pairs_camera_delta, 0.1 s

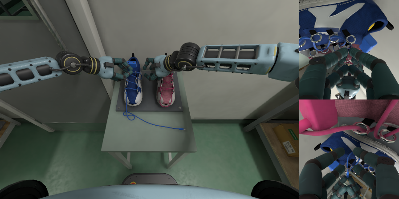R -3 -132 588, -57 2 82, 12 99 6, 14, tips 18 -15 131, 19 15 131, -19 16 131, -19 -15 131. L -99 -126 558, 70 -4 71, -6 -100 1, 0, tips 19 6 132, 19 -9 132, -19 -7 131, -19 6 132. Base. Head 0 55. Camera 1371, 0 -56 -83

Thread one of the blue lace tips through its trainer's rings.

R: position x=+5 y=-2 z=-14 rotation rx=+4.0 ry=-4.5 rz=-4.8 grip=+1 thumb thumb_x=+0 thumb_y=+0 thumb_z=+0 index index_x=+0 index_y=+0 index_z=+0 middle middle_x=+0 middle_y=+0 middle_z=+0 ring ring_x=+0 ring_y=+0 ring_z=+0 | L: position x=-25 y=-1 z=-20 rotation rx=-9.0 ry=-0.6 rz=-5.6 thumb thumb_x=+0 thumb_y=-5 thumb_z=-2 index index_x=+0 index_y=+8 index_z=-3 middle middle_x=+0 middle_y=+7 middle_z=-3 ring ring_x=+0 ring_y=-7 ring_z=-3 | base forward=+0 left=+0 turn_left=+0.0
